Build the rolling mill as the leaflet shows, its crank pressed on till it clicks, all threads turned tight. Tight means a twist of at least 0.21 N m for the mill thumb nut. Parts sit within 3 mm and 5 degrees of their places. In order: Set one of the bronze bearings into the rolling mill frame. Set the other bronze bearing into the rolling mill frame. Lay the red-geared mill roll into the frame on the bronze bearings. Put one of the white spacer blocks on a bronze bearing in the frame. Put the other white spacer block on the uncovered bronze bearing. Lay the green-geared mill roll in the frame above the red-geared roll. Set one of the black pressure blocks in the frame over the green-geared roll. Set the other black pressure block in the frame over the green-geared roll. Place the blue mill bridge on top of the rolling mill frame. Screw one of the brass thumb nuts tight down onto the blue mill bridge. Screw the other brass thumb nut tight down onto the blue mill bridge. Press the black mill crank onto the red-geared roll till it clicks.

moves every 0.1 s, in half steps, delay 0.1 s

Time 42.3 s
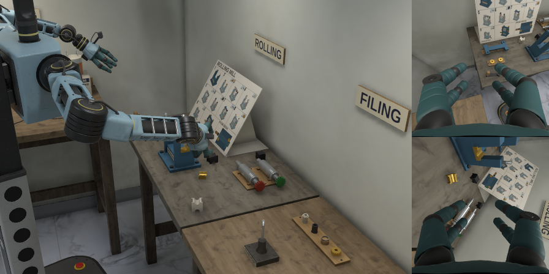C526 R496674603525556579515417554050t519467631i519533631m481533631r481467631e423616519 L396651749576565508510500400047t519532631i519469631m481469631r481531631e283594728

R490548513522542576500e530502516
R490548513522540576500
R490548513521540578500
R491548514521540578500
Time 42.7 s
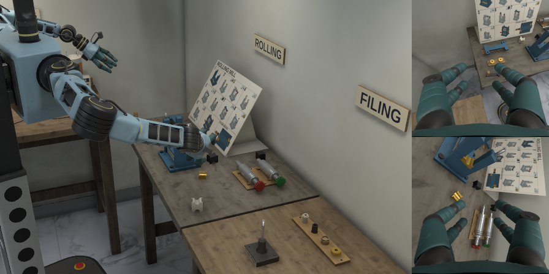C526 R495682605520555581559427535050t519467631i519533631m481533631r481467631e428616522 L396651749576565508510500400047t519532631i519469631m481469631r481531631e283594728

R493548516518540578500
R491548517517540579500
R493548518515540578500
R494546517514538576500
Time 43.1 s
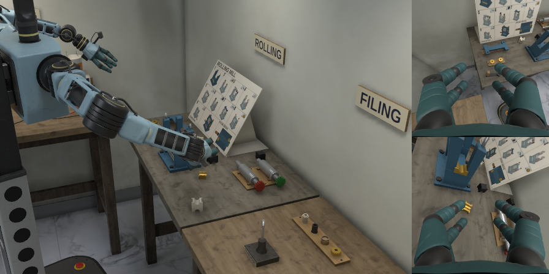C526 R494689608514554583589457513050t519467631i519533631m481533631r481467631e435616526 L396651749576565508510500400047t519532631i519469631m481469631r481531631e283594728

R496542518512536572500
R497538517510532564500
R498536521507524550500
R498536521504516533500
